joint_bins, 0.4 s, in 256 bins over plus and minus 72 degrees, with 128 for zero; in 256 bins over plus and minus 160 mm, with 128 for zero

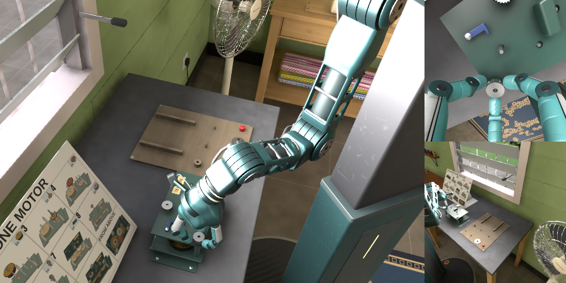R joints -109 4 113 -17 -79 -156, -9 379 97, 0 0 -100, -12 -99 0, 28, tips 0 -22 152, 19 11 151, -19 11 151. Torso joints 739. Base. Camera -456 617 892, 63 -34 -70, -40 -91 9

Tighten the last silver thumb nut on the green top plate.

122 131 123 108 117 159 13 128 132 127 124 126 127 132 126 126 128 128 128 128
